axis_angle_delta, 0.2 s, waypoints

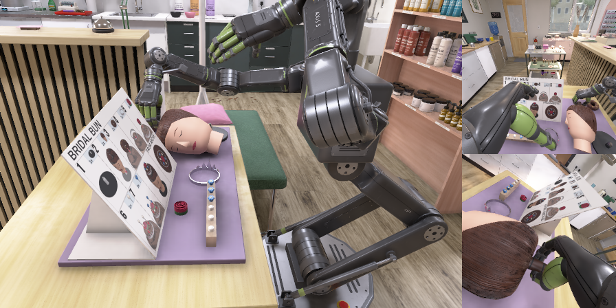R 603 -99 851, -3 0 -100, 19 98 0, 20, tips 15 29 124, 23 64 125, 8 63 125, -10 41 58, -22 41 53. L 358 149 1139, 30 -53 -80, -92 -37 -10, 96, tips 15 12 123, 21 -106 124, 4 -106 125, -13 -107 122, -28 -104 102. Base. Camera 416 930 1285, -7 -88 -47, -100 6 3

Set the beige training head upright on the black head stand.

right position: -0.5 0.1 1.1; rotation: -0.12 -0.99 0.00 2.4; gripper: 0.5; thumb: 0.4 3.7 -1.8; index: -0.3 -1.8 -0.7; middle: -0.3 -2.0 -0.9; ring: 0.0 0.1 -0.2; little: 0.0 0.1 -0.2
left position: 0.0 0.0 0.0
base: 0.0 0.0 0.0
